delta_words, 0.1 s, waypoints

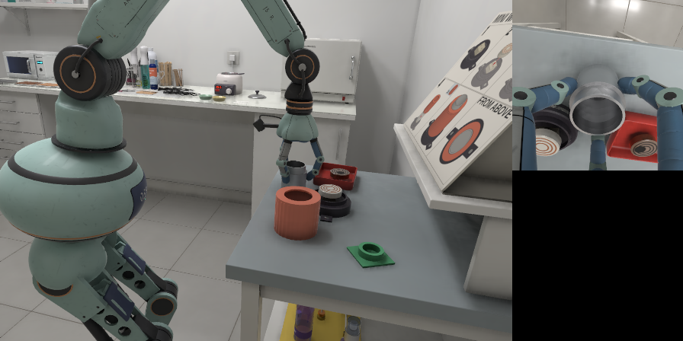R 102 313 804, 0 100 0, 60 0 80, 52, tips 0 -34 146, 29 17 146, -30 18 146. Base. Camera 356, 1 36 93, 100 -3 0

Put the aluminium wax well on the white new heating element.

R right 6 up 28 near 8 tipaway 0 close 14t500527489i467481482m533480482 B500500500
